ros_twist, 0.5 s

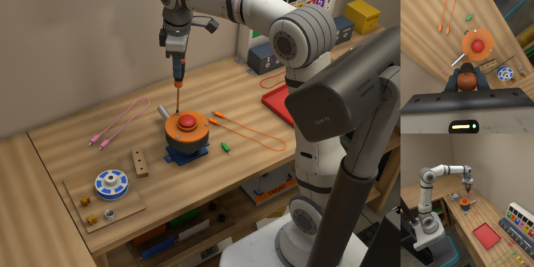R 560 72 1122, 0 0 -100, -79 61 0, 31. Base. Camera -334 593 1920, 59 -39 -71, -53 -84 2

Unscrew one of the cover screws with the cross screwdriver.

twist: {linear: {x: 0.008, y: -0.002, z: 0.000}, angular: {x: -0.01, y: 0.00, z: 2.17}}
gripper: {position: 0.022}
cmd_vel: {linear: {x: 0.000, y: 0.000}, angular: {z: 0.000}}
